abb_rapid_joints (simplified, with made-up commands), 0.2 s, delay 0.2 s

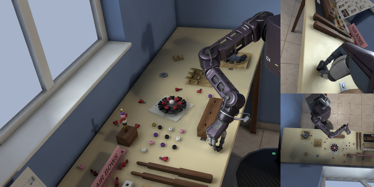R joints 78 -6 -101 85 40 -73 85, 480 193 22, 2 1 -100, 96 28 3, 8, tips 13 23 105, 13 51 106, 5 37 60, -8 34 53, -18 33 48. Torso joints 628. Base. Camera 946 1152 1021, -16 -82 -55, -95 28 -13
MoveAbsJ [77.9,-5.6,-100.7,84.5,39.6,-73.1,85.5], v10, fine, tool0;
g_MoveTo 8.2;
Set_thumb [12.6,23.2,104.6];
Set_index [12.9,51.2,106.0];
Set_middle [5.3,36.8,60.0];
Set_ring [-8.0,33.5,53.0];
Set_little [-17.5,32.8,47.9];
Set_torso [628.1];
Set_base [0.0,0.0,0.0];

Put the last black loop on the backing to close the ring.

MoveAbsJ [84.3,5.4,-97.1,98.0,46.5,-69.1,73.4], v300, fine, tool0;
g_MoveTo 0.0;
Set_thumb [12.8,27.7,103.7];
Set_index [13.4,46.6,104.9];
Set_middle [5.2,36.8,60.0];
Set_ring [-8.1,33.4,53.5];
Set_little [-17.3,32.8,47.8];
Set_base [-0.2,0.0,0.0];
